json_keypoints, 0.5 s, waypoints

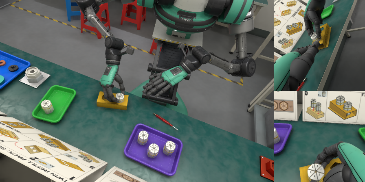R 507 -216 849, 18 50 -85, 89 -44 -7, 30, tips 15 24 124, 24 70 125, 6 70 125, -10 43 56, -22 42 51. L 413 -37 852, 10 -11 -99, -58 80 -15, 29, tips 55 -104 74, 26 -141 100, 4 -153 102, -17 -145 97, -40 -121 88. Base. Camera 994 -105 1470, -65 -5 -75, -20 97 11
{"right": {"points": [484.9, -276.0, 950.9, 484.4, -204.9, 851.0, 529.4, -227.4, 847.5], "thumb": [14.9, 24.4, 124.0], "index": [23.5, 69.8, 125.1], "middle": [6.1, 69.8, 124.7], "ring": [-10.1, 43.3, 55.7], "little": [-22.0, 41.6, 50.9]}, "left": {"points": [401.3, -23.9, 970.8, 398.7, -18.0, 848.5, 426.9, -57.0, 855.7], "thumb": [55.2, -103.8, 74.2], "index": [26.3, -141.4, 99.7], "middle": [4.4, -153.4, 102.0], "ring": [-17.2, -144.9, 97.5], "little": [-39.6, -120.7, 88.1]}, "base": [0.0, 0.0, 0.000]}

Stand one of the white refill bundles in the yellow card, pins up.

{"right": {"points": [484.9, -276.0, 950.8, 481.3, -203.4, 851.1, 532.5, -228.9, 847.2], "thumb": [14.7, 20.2, 124.1], "index": [23.7, 74.0, 125.7], "middle": [6.1, 74.8, 124.7], "ring": [-10.2, 43.6, 55.4], "little": [-21.3, 40.8, 51.5]}, "left": {"thumb": [55.3, -103.7, 74.2], "index": [26.7, -143.5, 96.6], "middle": [4.4, -153.5, 101.8], "ring": [-17.1, -144.8, 97.5], "little": [-40.2, -123.0, 84.8]}}
